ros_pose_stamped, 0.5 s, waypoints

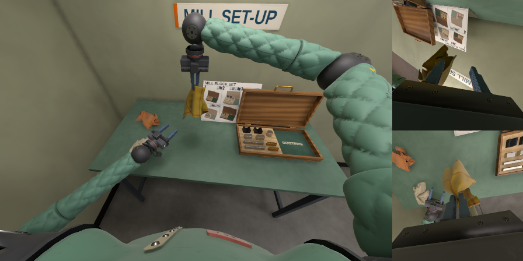R 700 42 1282, 0 0 -100, 0 -100 0, 8. L 644 177 1042, 83 -56 3, 56 83 1, 59. Base. Head 3 47. Camera 142 8 1586, 67 3 -74, 5 -100 0
right_pose: {position: {x: 0.7001, y: 0.0421, z: 1.2819}, orientation: {x: 1.000, y: 0.001, z: 0.002, w: 0.001}}
right_gripper: {position: 0.0084}
left_pose: {position: {x: 0.6443, y: 0.1766, z: 1.0424}, orientation: {x: 0.209, y: 0.666, z: -0.208, w: 0.685}}
left_gripper: {position: 0.0593}
base: {forward: 0.0000, left: 0.0000, turn_left: 0.000}
head: {pan: 0.054, tilt: 0.821}

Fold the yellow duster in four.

right_pose: {position: {x: 0.7004, y: 0.0421, z: 1.2820}, orientation: {x: 1.000, y: 0.001, z: 0.002, w: 0.001}}
right_gripper: {position: 0.0054}
left_pose: {position: {x: 0.6570, y: 0.1436, z: 1.0478}, orientation: {x: 0.113, y: 0.613, z: -0.128, w: 0.771}}
left_gripper: {position: 0.0553}
base: {forward: 0.0000, left: 0.0002, turn_left: 0.000}
head: {pan: 0.057, tilt: 0.818}
